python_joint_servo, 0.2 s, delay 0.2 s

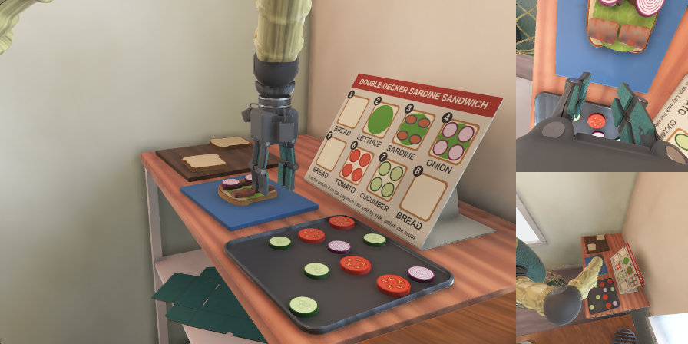R joints 135 40 26 118 -68 -51 -24, 650 -269 85, 0 1 -100, 96 -27 0, 47. Torso joints 672. Base. Camera 40 -897 394, 64 70 -32, 74 -67 0
arm.servo_j([2.363, 0.700, 0.462, 2.051, -1.185, -0.882, -0.427])
arm.gripper.move(0.047)
torso.move(0.672)
base.move(0.000, 0.000, 0.000)

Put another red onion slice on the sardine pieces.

arm.servo_j([2.418, 0.850, 0.353, 2.017, -1.233, -0.926, -0.582])
